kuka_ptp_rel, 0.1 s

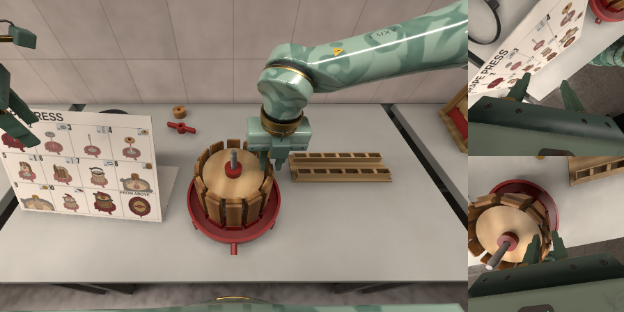R joints 112 25 -113 114 -105 83 -120, 390 -85 1058, 0 -1 -100, -1 -100 1, 24. L joints 105 72 -87 111 143 -127 26, 403 373 1163, 0 -1 -100, -85 -52 1, 61. Torso joints 404. Base. Head -1 52. Camera 120 -1 1434, 62 -1 -79, -1 -100 0

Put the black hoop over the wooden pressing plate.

R: PTP_REL {A1 1.75, A2 2.12, A3 0.25, A4 1.62, A5 0.86, A6 1.07, A7 -1.23}
L: PTP_REL {A1 0.15, A2 0.01, A3 0.00, A4 0.07, A5 0.20, A6 -0.18, A7 0.18}
